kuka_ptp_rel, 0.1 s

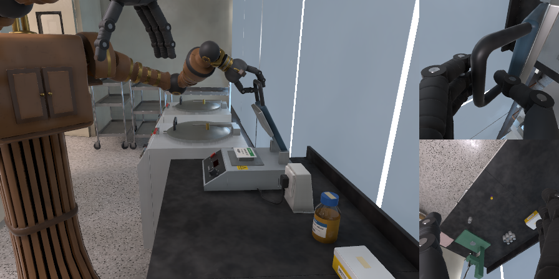R joints 114 -20 3 9 -115 -68, 667 5 534, 0 0 -100, 0 100 0, 126, tips 0 -75 145, 23 74 147, 0 74 147, -23 74 147. L joints 20 68 113 21 -100 55, 540 637 391, 43 71 -56, -41 -40 -82, 13, tips 0 15 144, 23 -15 146, 0 -16 146, -23 -19 147. Torso joints 826. Camera 1187 -348 548, -64 70 -31, 74 67 0

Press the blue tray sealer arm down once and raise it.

R: PTP_REL {A1 -0.76, A2 0.01, A3 1.36, A4 -0.21, A5 -0.67, A6 0.10}
L: PTP_REL {A1 -3.69, A2 0.71, A3 3.61, A4 -1.67, A5 -1.69, A6 3.94}
L: GRIP(14.6)
L: SET_thumb({thumb_x 0.0, thumb_y 3.9, thumb_z 1.8})
L: SET_index({index_x 0.0, index_y -1.8, index_z 1.6})
L: SET_middle({middle_x 0.0, middle_y -2.4, middle_z 1.8})
L: SET_ring({ring_x 0.0, ring_y -1.0, ring_z 0.6})
